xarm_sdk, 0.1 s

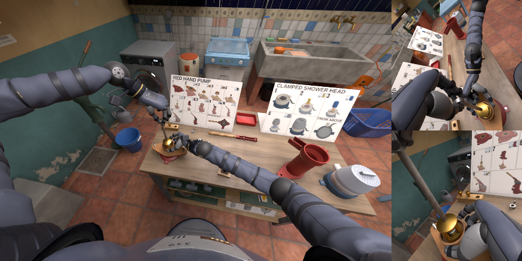R 500 175 74, -12 81 -57, 99 15 0, 37, tips 14 12 124, 15 81 125, 6 45 62, -10 43 56, -22 42 51. L 498 180 255, 0 0 -100, -10 99 0, 1, tips 15 -37 124, 25 -53 126, 6 -54 125, -10 -40 58, -21 -40 53. Base. Head 5 50. Camera 126 7 649, 64 5 -76, 8 -100 0
right.set_servo_cartesian([500.1, 174.6, 74.5, 179.8, -55.0, 98.9])
right.set_gripper_position(324)
right.move_thumb(14.4, 11.6, 124.1)
right.move_index(14.7, 81.0, 125.4)
right.move_middle(6.1, 45.4, 62.4)
right.move_ring(-10.1, 43.1, 55.6)
right.move_little(-22.0, 41.9, 50.7)
left.set_servo_cartesian([497.9, 179.9, 254.6, 179.7, 0.0, -174.2])
left.set_gripper_position(8)
left.move_thumb(15.2, -37.3, 124.4)
left.move_index(24.9, -53.1, 126.0)
left.move_middle(6.0, -53.5, 125.0)
left.move_ring(-10.1, -40.0, 58.2)
left.move_little(-21.2, -39.8, 52.7)
base.move(0.0, 0.0, 0.0)
head.move(4.6, 49.9)

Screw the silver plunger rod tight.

right.set_servo_cartesian([500.2, 174.2, 71.5, 180.0, -54.9, 98.7])
right.set_gripper_position(191)
right.move_thumb(15.8, 48.6, 115.0)
right.move_index(19.4, 45.3, 115.6)
right.move_middle(6.2, 45.4, 62.3)
right.move_ring(-10.2, 43.4, 55.5)
right.move_little(-21.6, 41.9, 50.7)
left.set_servo_cartesian([498.2, 179.0, 253.5, 179.7, 0.0, -201.2])
left.set_gripper_position(0)
left.move_thumb(16.9, -51.6, 118.8)
left.move_index(22.3, -43.6, 123.1)
left.move_middle(6.1, -47.5, 122.1)
left.move_ring(-10.0, -41.1, 56.5)
left.move_little(-21.1, -40.8, 51.9)
head.move(4.7, 49.9)
